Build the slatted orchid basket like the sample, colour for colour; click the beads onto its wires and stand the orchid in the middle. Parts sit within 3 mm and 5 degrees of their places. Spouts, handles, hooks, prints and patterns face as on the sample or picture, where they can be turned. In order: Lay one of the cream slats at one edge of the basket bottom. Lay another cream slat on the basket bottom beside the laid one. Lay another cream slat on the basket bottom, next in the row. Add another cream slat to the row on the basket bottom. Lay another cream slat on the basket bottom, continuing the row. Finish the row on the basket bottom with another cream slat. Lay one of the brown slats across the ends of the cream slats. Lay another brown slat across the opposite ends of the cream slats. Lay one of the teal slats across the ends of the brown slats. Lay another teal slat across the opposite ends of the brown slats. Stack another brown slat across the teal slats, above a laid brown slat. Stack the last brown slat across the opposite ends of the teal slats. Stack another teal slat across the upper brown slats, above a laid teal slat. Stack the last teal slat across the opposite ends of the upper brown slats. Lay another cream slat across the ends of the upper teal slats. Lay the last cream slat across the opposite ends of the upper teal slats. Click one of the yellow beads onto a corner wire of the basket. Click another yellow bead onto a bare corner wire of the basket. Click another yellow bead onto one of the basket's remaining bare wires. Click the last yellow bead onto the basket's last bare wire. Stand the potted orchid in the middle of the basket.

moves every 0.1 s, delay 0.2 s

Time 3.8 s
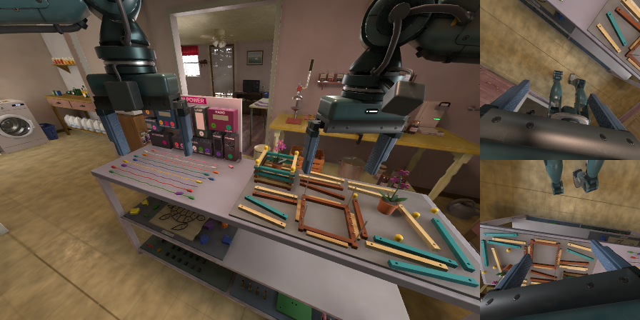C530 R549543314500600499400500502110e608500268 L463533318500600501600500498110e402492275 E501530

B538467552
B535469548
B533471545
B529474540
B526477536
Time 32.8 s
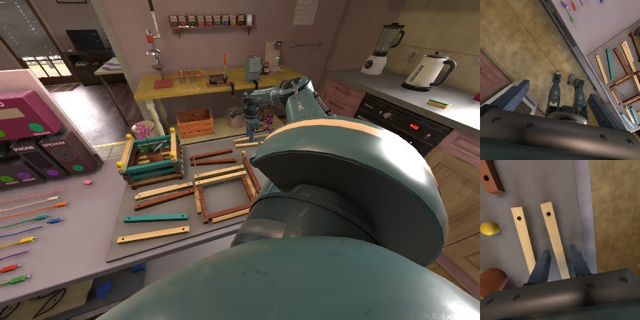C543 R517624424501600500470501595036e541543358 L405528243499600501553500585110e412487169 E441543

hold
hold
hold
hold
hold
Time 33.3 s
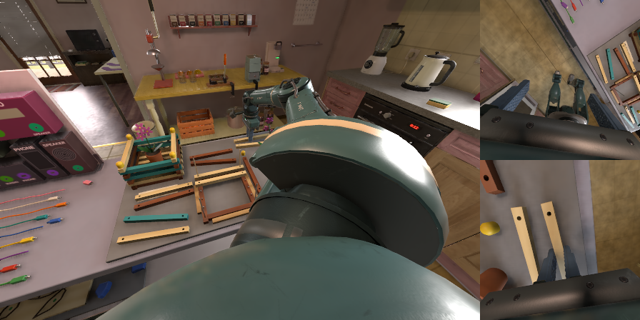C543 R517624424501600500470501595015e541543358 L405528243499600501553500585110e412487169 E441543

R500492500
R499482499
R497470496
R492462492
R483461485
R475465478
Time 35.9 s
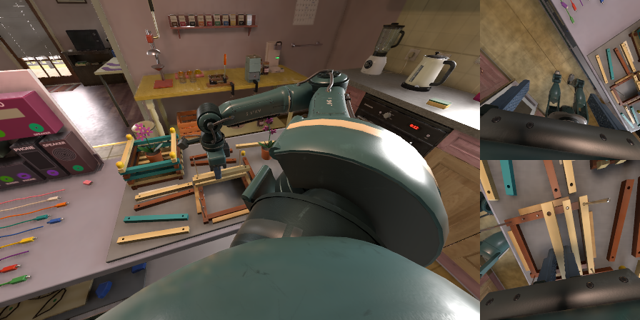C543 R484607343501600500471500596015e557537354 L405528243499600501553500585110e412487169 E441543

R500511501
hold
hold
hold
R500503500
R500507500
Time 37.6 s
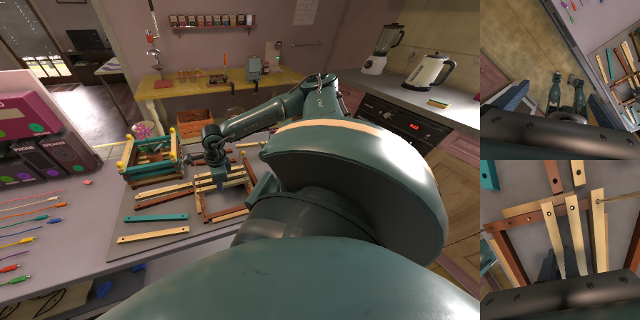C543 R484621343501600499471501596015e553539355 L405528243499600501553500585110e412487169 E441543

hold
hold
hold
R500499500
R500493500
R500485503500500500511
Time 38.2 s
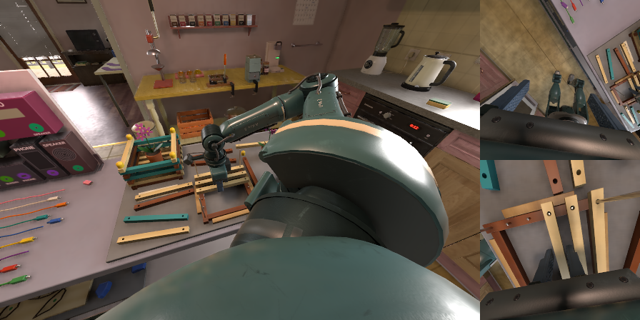C543 R484621343501600499471501596025e553539355 L405528243499600501553500585110e412487169 E441543

R500479513500501500500
R499477524
R497485537500501500500
R497495546500502500500
R498500549
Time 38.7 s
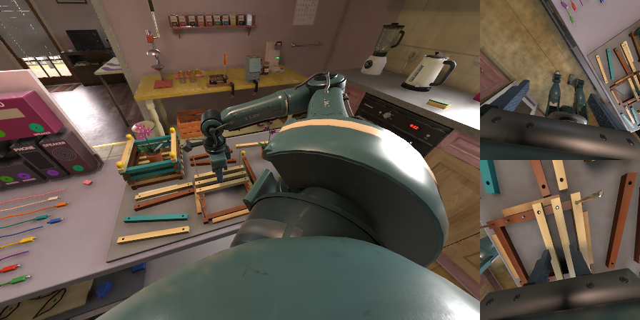C543 R484612349500600499471501596036e556539354 L405528243499600501553500585110e412487169 E441543

R499501550501502500500e491495503 Le500500501
R503501549501502500500
R508500548501502500500
R517501545500502500500
R524501544500502500500
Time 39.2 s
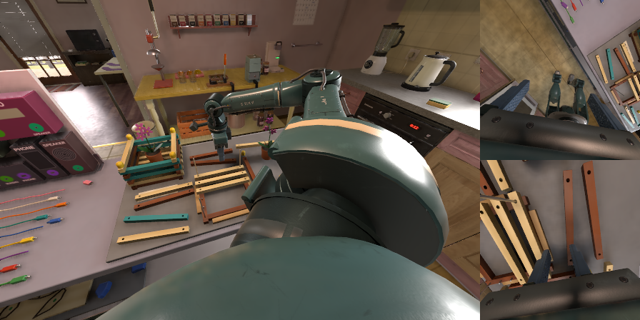C543 R485611377501600499475501597036e553537355 L405528243499600501553500585110e412487169 E441543

R530501539501502500500
R535501534501502500500
R539501530500502500500
R540501528500502499500
R538501525501502499500
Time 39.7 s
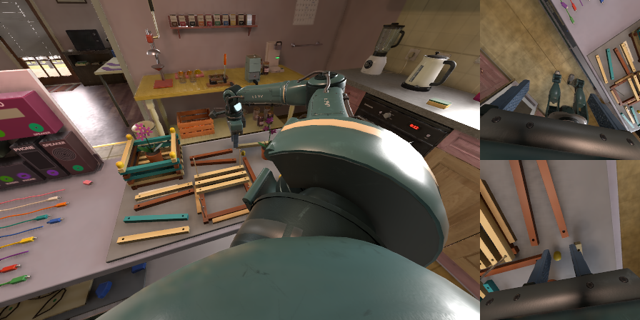C543 R500612399501600499479501598036e556538354 L405528243499600501553500585110e412487169 E441543

R536501522501502500500
R527500517
R518500512
R508500505
R502500501
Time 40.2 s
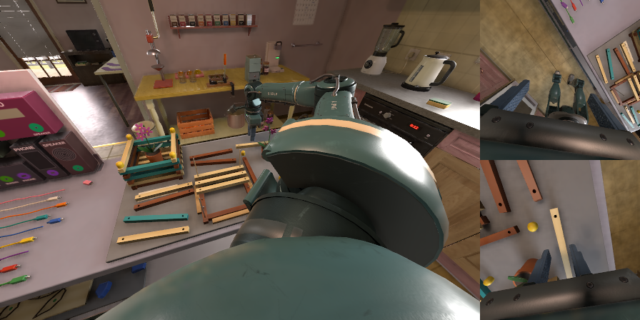C543 R518612410501600500481501598036e561540352 L405528243499600501553500585110e411487169 E441543

hold
hold
R500506500500501500500
R500512500
R500517500
R500519500
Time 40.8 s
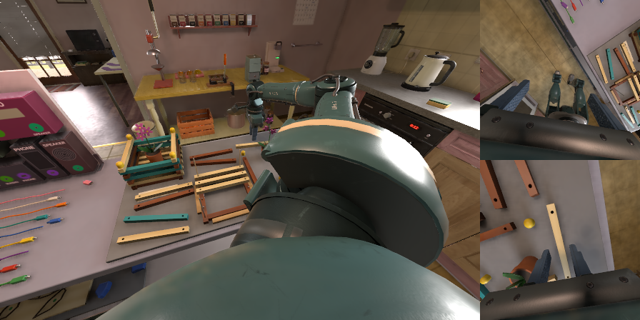C543 R520613411501600500482500598036e562540352 L405528243499600501553500585110e412487169 E441543

R500517500
R500514500
R500512500
R500510500
R500505500
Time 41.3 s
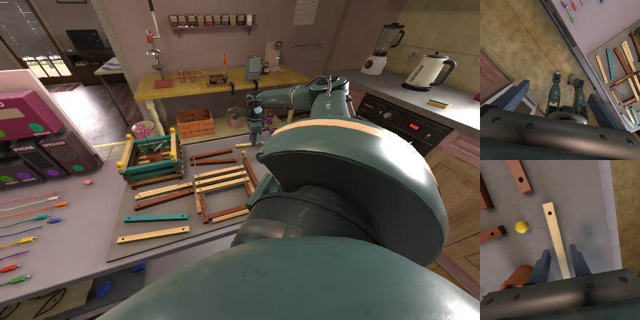C543 R520622411501600500482500598036e559540353 L405528243499600501553500585110e412487169 E441543

hold
hold
R500500500500501500464
hold
hold
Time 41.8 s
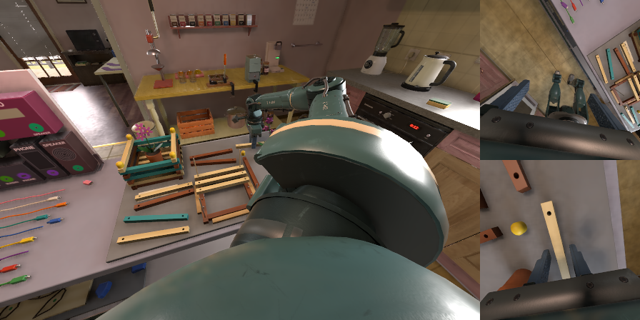C543 R520624411501600500482500598036e558541353 L405528243499600501553500585110e412487169 E441543

hold
hold
hold
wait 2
R498492500
R494483501
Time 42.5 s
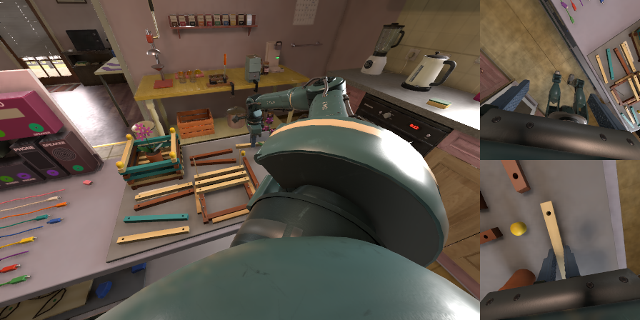C543 R520624411501600500483500599015e558541353 L405528243499600501553500585110e412487169 E441543

R485473502
R476466503
R469463500500499499500
R466464494e486489505 Le500500501
R464469482500499500500
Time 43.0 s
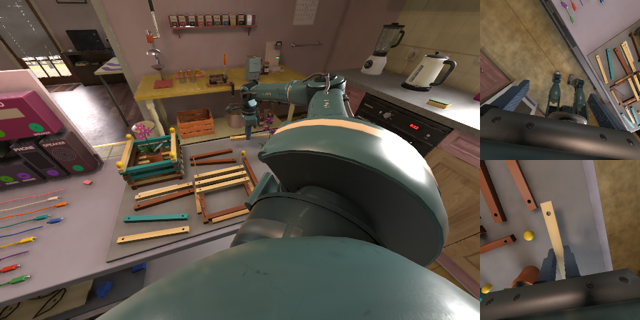C543 R512612412501600500483500599015e557539354 L405528243499600501553500585110e412487169 E441543

R465475471500498500500
R467482465
R468485462499498500500
R470486459499498500500
R474486456500498500500
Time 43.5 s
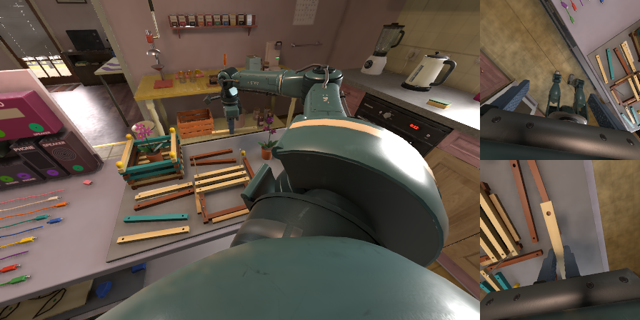C543 R493598399502600500480500598015e553535355 L405528243499600501553500585110e412487169 E441543

R480487453500498501500
R486488451499498501500
R494490450499498500500
R500492449499497500500
R505494448
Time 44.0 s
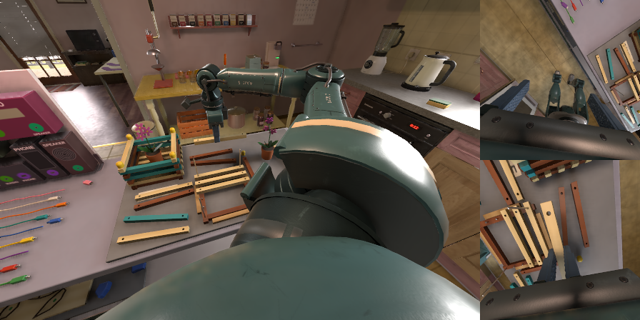C543 R481590374501600500476500597015e553535355 L405528243499600501553500585110e412487169 E441543

R509497448499498500500
R510504450499498500500
R510514452499498500500
R509528461
R507540472499499500500
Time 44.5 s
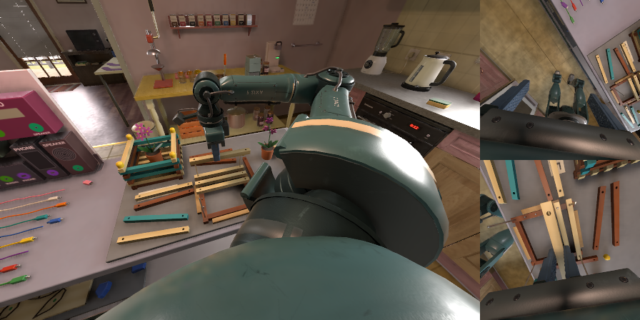C543 R484589349501600500473500596015e558536353 L405528243499600501553500585110e412487169 E441543

R504546484
R501545493e492500503 Le500500499
R500535498500500500500
R500523500
R501512500
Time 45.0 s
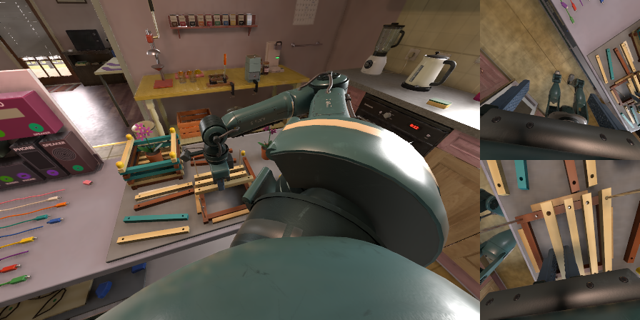C543 R487611335501600499471501596015e558538353 L405528243499600501553500585110e412487169 E441543

hold
hold
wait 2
R500503500
R500507500
R500508500
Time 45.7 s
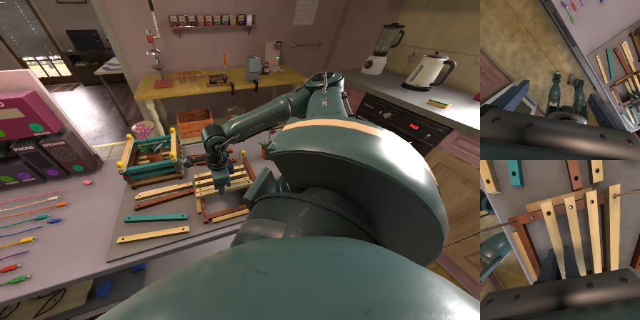C543 R487615335501600500471501596015e556539354 L405528243499600501553500585110e412487169 E441543

R500507500
R500505500
hold
hold
hold
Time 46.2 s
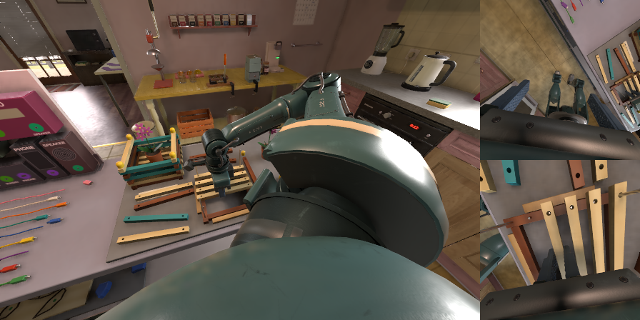C543 R487619335501600500471501596015e555539355 L405528243499600501553500585110e412487169 E441543

R500502500
R500505500
R500504500
hold
hold
R500500500500500500510
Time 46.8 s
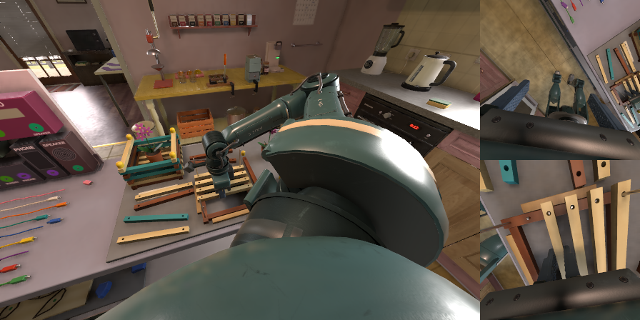C543 R487620335501600500471501596015e554539355 L405528243499600501553500585110e412487169 E441543

hold
hold
hold
R500499500
R500494500
R500487500
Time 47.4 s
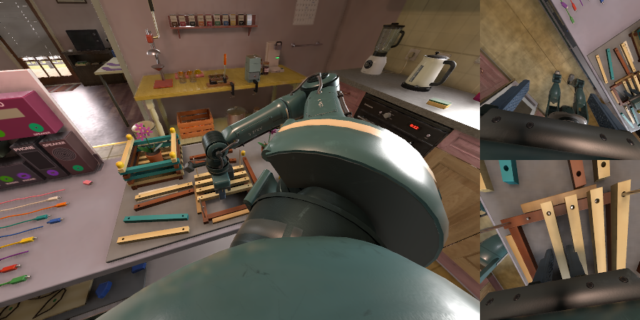C543 R487620335501600500471501596025e554539355 L405528243499600501553500585110e412487169 E441543

R500476500
R500467500
R500460500
R500457500
R500458500
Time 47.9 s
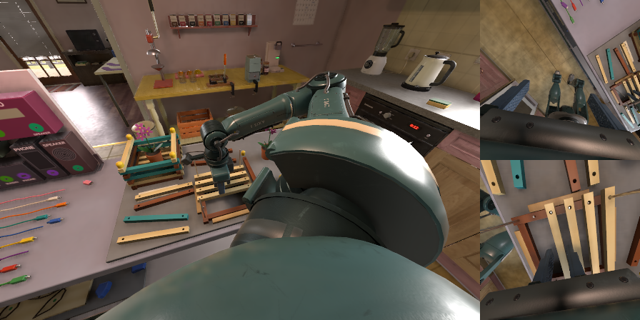C543 R487610335500600500471500596025e557538353 L405528243499600501553500585110e412487169 E441543

R500464500
R500473500
R500483500
R500492500
hold
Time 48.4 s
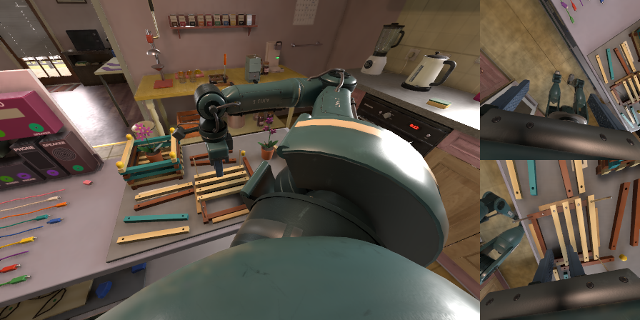C543 R487590335500600500471501596025e559537353 L405528243499600501553500585110e412487169 E441543

hold
B500500499
B500500491
R500500500 B500500477
R500500500 B500500461
B500500448
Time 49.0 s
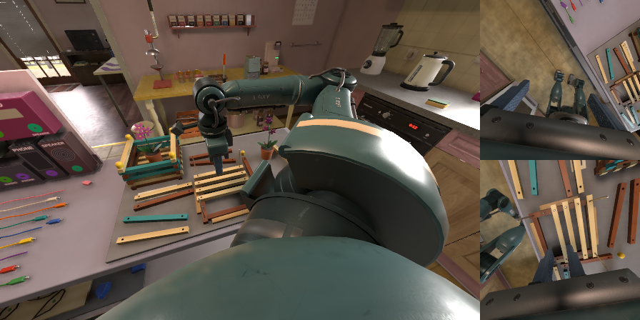C543 R487588335501600500471501596025e559536353 L405528243499600501553500585110e412487169 E441543

B501500438
B501500433
B500500431
B500500436
B501500444
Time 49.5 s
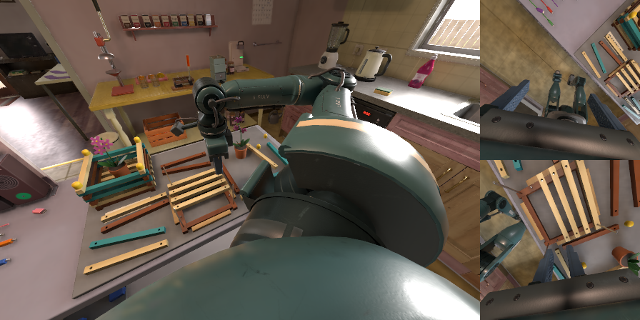C543 R487588335501600500471501596025e559536353 L405528243499600501553500585110e412487169 E441543

B501500455
B500500470
B500500486
hold
hold
